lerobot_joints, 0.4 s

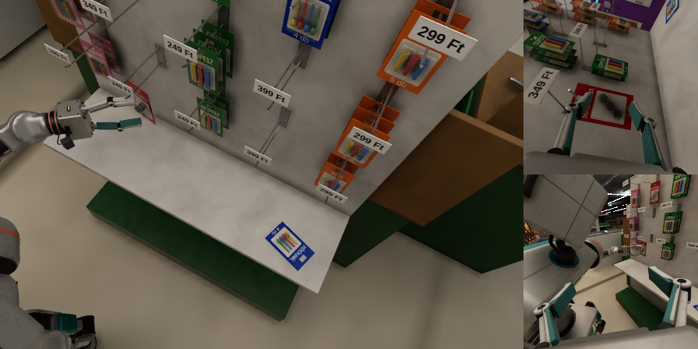R joints 96 41 -13 127 -73 87 -52, 453 -109 416, -27 95 -18, 95 29 11, 144. L joints -10 34 64 130 -83 26 -132, 543 610 224, 100 -2 -1, -1 -2 -100, 83. Torso joints 46. Camera 600 -57 1057, 25 41 -88, 94 -30 12
{"right_j1.pos": 95.6, "right_j2.pos": 40.6, "right_j3.pos": -12.7, "right_j4.pos": 126.9, "right_j5.pos": -72.6, "right_j6.pos": 86.8, "right_j7.pos": -51.7, "right_grip.pos": 100, "left_j1.pos": -9.8, "left_j2.pos": 34.4, "left_j3.pos": 63.7, "left_j4.pos": 129.7, "left_j5.pos": -83.2, "left_j6.pos": 25.8, "left_j7.pos": -132.5, "left_grip.pos": 57, "t1.pos": 45.8}

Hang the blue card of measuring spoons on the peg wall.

{"right_j1.pos": 95.6, "right_j2.pos": 40.6, "right_j3.pos": -12.7, "right_j4.pos": 126.9, "right_j5.pos": -72.6, "right_j6.pos": 86.8, "right_j7.pos": -51.7, "right_grip.pos": 100, "left_j1.pos": -10.5, "left_j2.pos": 32.5, "left_j3.pos": 64.5, "left_j4.pos": 131.3, "left_j5.pos": -82.8, "left_j6.pos": 26.6, "left_j7.pos": -133.3, "left_grip.pos": 57, "t1.pos": 45.8}
